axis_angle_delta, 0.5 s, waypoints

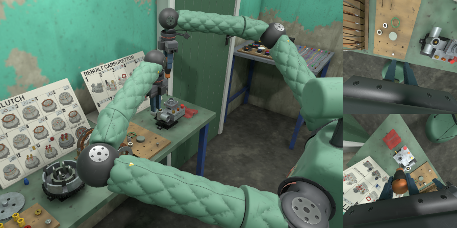R 815 -139 1147, 1 0 -100, -89 45 -1, 31. L 732 45 1027, 0 0 -100, 0 -100 0, 21. Base. Camera 49 835 1626, 52 -68 -52, -79 -61 2

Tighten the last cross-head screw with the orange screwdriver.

right position: -2.9 -3.2 0.0; rotation: -0.01 0.01 1.00 57.6; gripper: 0.0
left position: 0.0 -0.1 0.0
base: 0.0 0.0 0.0
